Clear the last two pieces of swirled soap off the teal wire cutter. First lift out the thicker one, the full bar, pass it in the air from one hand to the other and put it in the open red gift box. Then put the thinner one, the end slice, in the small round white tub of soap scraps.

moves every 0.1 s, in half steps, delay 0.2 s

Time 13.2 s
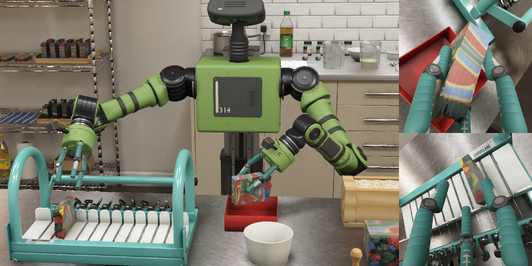C517 R413650652491562422401500512049e410641761 L528665673425560473434431530045e611669730

R500500500 L500562500
L500548500
L502536502500500500513
hold
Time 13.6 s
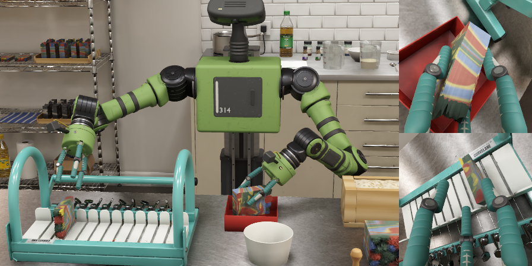C517 R413650652491562422401500512049e410641761 L529674673424560473434431530045e612673735

hold
L500504500
hold
hold
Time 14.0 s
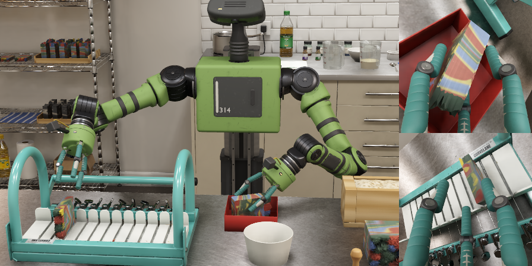C517 R413649652491562422401500512049e410641761 L529678673424560473435431530058e612674737

hold
L500500500
hold
hold
hold
hold
L500502498
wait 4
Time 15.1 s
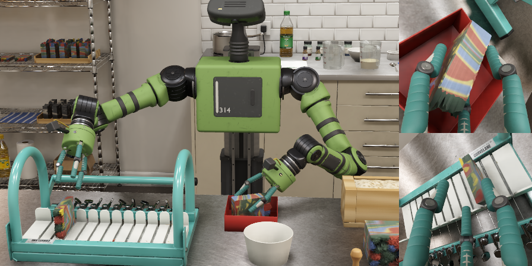C517 R413650652491562422401500512049e410641761 L529679673424560473434431530058e612674737

R500514492 L502482500
R497530483 L507462504
R496558469 L519430506
R494576458 L532408511
R495584456 L546388516
